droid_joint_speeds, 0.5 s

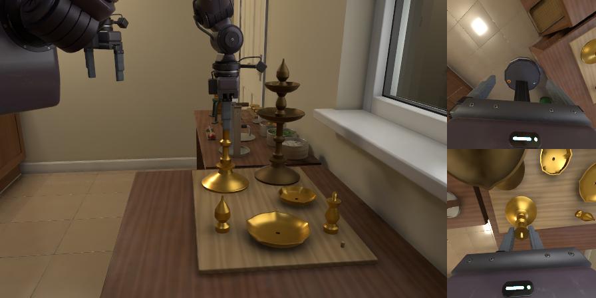R joints -31 138 14 114 -50 26 -164, 440 -328 181, -1 -1 -100, -79 -62 1, 29. L joints 159 9 -135 122 -30 45 -161, 373 43 285, 0 0 -100, 0 -100 0, 110. Torso joints 732. Base. Camera -331 -824 409, 80 52 -31, 55 -84 1

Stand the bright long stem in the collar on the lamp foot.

[-0.09, -0.18, 0.19, -0.04, -0.23, -0.06, 1.64, 1.00, 0.00, 0.00, 0.00, 0.00, 0.00, 0.00, 0.00, 0.00, 0.000, 0.000, 0.000, 0.000]
